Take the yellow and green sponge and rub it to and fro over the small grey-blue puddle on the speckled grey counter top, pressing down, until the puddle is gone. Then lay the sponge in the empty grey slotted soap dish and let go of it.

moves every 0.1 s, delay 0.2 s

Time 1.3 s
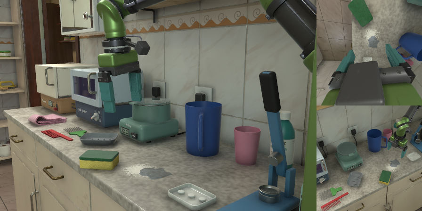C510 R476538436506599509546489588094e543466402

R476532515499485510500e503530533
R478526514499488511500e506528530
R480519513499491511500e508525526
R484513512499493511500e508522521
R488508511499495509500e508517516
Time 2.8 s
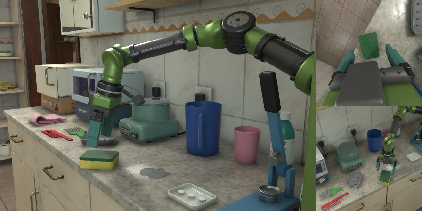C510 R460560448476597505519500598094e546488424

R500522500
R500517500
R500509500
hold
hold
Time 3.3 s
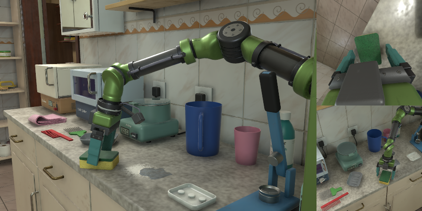C510 R459570448476597505518500598094e545493426

R500500500500500500460
R500500500500500500460
R500500500500500500460
R500500500500500500460
R500500500500500500463
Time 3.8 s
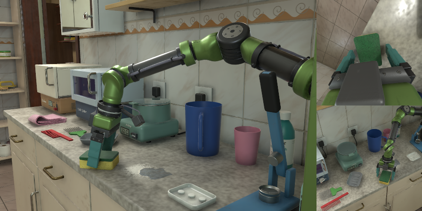C510 R459570448476597505518500598075e545493426

hold
hold
hold
hold
hold
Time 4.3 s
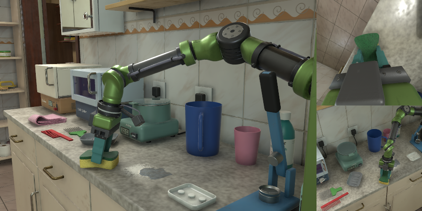C510 R459570448476597505518500598040e545492425

R503492499
R508482498
R519477498500499500500e521482503
R530479497
R540487496500498500500
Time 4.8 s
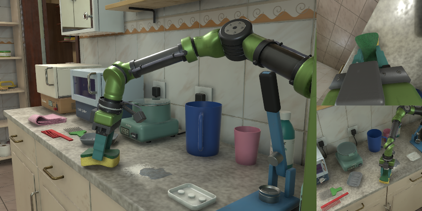C510 R463564447476597504518500598039e550488426

R545496495
R547500495499498500500
R546501494499498499500
R544503495500498499500e536488498
R539506495
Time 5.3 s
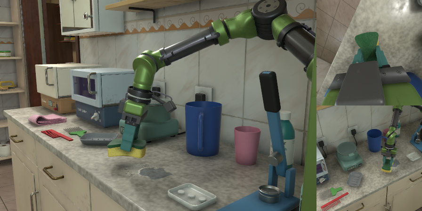C510 R484561445475597504515500599039e571476426

R530507497500499500500
R520507498
R510504499
hold
R500500500
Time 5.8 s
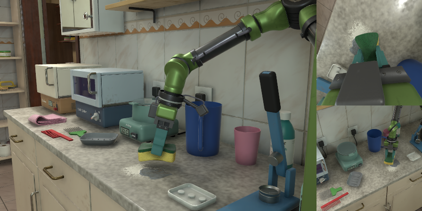C510 R501564443476597504513500599039e582473425

R500500500
R500501500
R500508500
R500515500
R500517500
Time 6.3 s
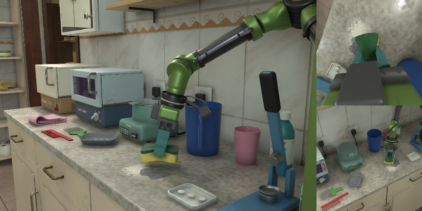C510 R501564443476597503513500599039e582473425

R500515498
R498509490
R498504480
R497502468e494493494
R496502461
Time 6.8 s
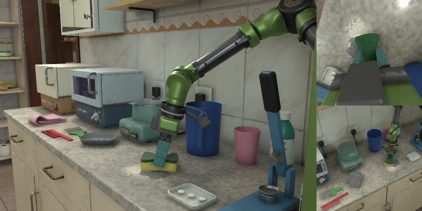C510 R500571440476597504513499599039e580474426

R496501465
R497501475
R497502494
R498502514
R498501530
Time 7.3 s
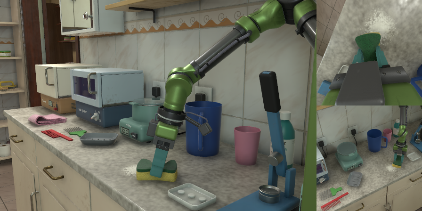C510 R499571426476597504513499599039e576470423

R497501539
R497501535
R498501525500500500500
R498501506
R498501487
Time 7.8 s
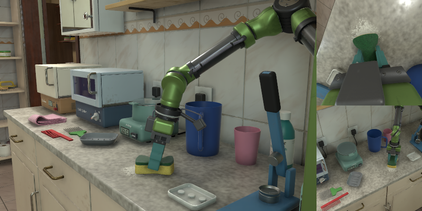C510 R497571440476597503513500599039e577476427

R497501471e494492494
R495501462e492491492
R496501465
R497501475
R501501495
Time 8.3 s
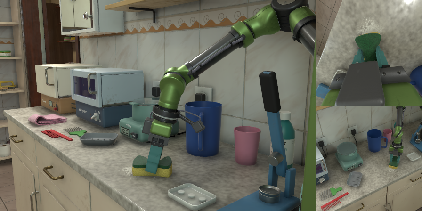C510 R495571430476597504513500599039e574473424

R504501514
R507501529
R509502537
R508501535
R506500527
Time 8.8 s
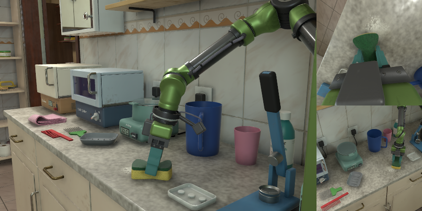C510 R497571434476597503513500599039e577475426

R502493517
R497486511501500500500
R489480514503499501500
R482479519504499502500e493501500
R478482523505499502500e490505502
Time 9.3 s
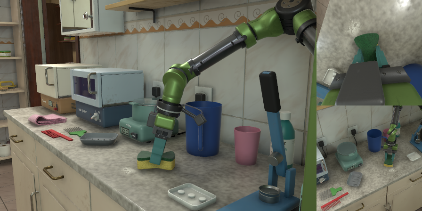C510 R498567445476597504512499599039e578475427

R478489524506499502500
R482494520505499502500
R487495513504499502500
R493497507
hold
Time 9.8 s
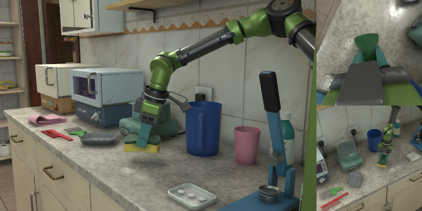C510 R487560456472595511511491599039e572478428

hold
hold
R493498508503499502500
R485496517507498504500
R477494525511497506500
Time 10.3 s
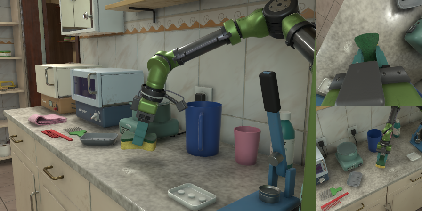C510 R486560457471595513510490599038e571478428

R471492530514496507500
R469491534516496507500e483510502
R467491536517496508500e482513503
R466492538517496508500e479516503
R464492539516496508500
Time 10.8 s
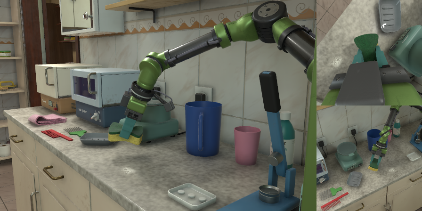C510 R470556475458584534506465593038e563483429

R464494539515497507500
R465496537513497507500
R472499529510497505500
R482500521507498503500
R490500511
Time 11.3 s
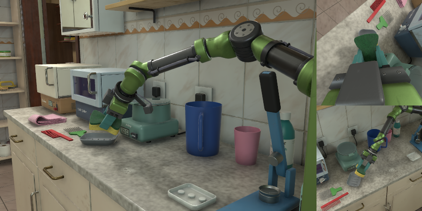C510 R454553493447569549506445583038e550496429

hold
hold
hold
R501508500501500501500
R500516499
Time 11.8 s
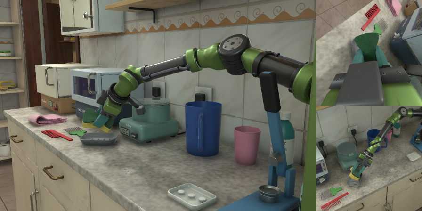C510 R450554497445566552506441581038e547499429

R499519499500499501500
R498517499
R496513502500500501500
R494509502
R496504502
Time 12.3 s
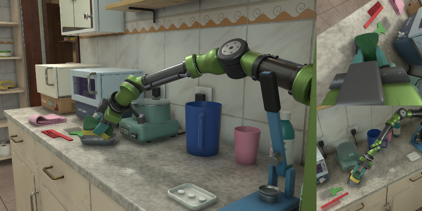C510 R449562497444565552506441581038e546503430

hold
hold
hold
R500499500500500500524
R500499501
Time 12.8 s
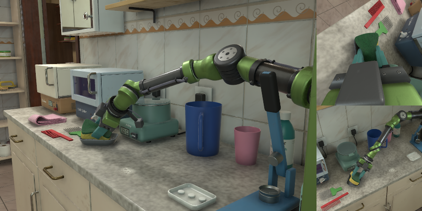C510 R448563497444564552506441581038e545505430

R500497502
R500495503
R500493504
R501493504
R501488502
